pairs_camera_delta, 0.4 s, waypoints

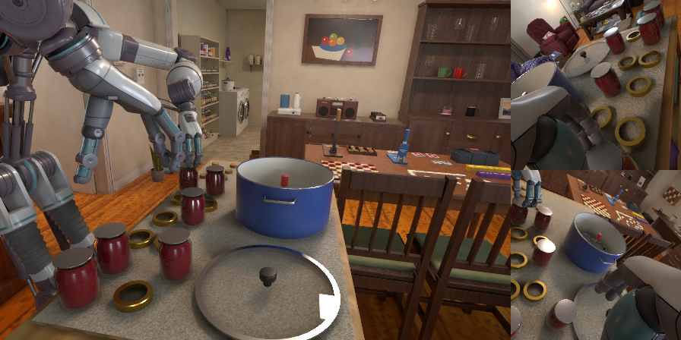R -205 -7 499, -6 96 27, 70 -15 70, 119, tips 21 -14 152, 34 130 154, 9 130 155. L -235 -36 1071, -5 95 32, -54 -30 79, 39, tips 22 -28 153, 33 -86 154, 9 -89 155. Base. Camera 442, 4 -95 -32

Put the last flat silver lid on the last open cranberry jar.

R: position x=-22 y=+0 z=+5 rotation rx=+2.8 ry=-5.0 rz=-2.4 thumb thumb_x=+0 thumb_y=+0 thumb_z=+0 index index_x=+0 index_y=+0 index_z=+0 middle middle_x=-1 middle_y=+0 middle_z=+0 | L: position x=+0 y=+0 z=+0 grip=-15 thumb thumb_x=+1 thumb_y=-12 thumb_z=-2 index index_x=-1 index_y=+3 index_z=-1 middle middle_x=+0 middle_y=+8 middle_z=-3 | base forward=+0 left=+0 turn_left=+0.0
